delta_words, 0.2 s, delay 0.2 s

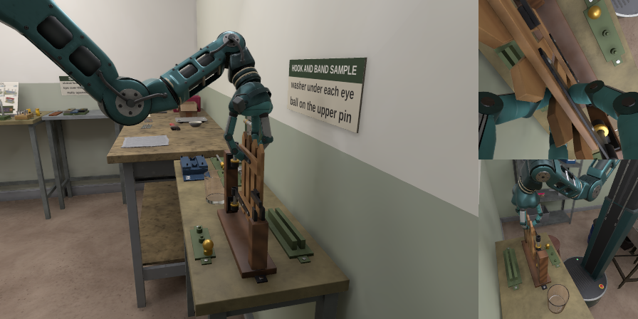R 27 199 706, 0 100 -4, -68 3 74, 18, tips 0 -16 150, 18 10 151, -14 8 150. Camera 1277, 0 29 96, 100 -1 0

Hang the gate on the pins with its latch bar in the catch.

R down 7 tipaway 0 close 15t502516491i469480474m525492486
